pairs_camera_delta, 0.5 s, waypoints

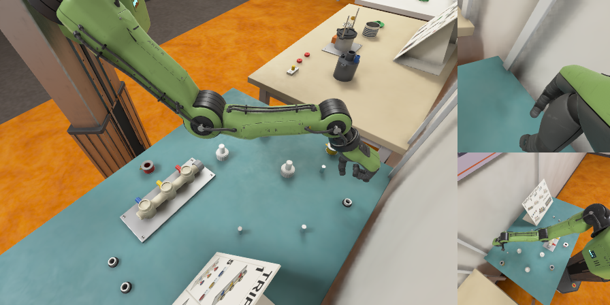R 340 58 671, 4 63 78, 95 22 -23, 16, tips 15 25 124, 15 68 125, 6 43 74, -10 40 66. Base. Camera 641, -4 -63 -77

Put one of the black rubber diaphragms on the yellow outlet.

position x=-1 y=+14 z=-6 rotation rx=+0.1 ry=+1.3 rz=+1.5 grip=-1 index index_x=-1 index_y=+0 index_z=+0 middle middle_x=+0 middle_y=+0 middle_z=-1 ring ring_x=+0 ring_y=+0 ring_z=+0 | base forward=+0 left=+0 turn_left=-0.1
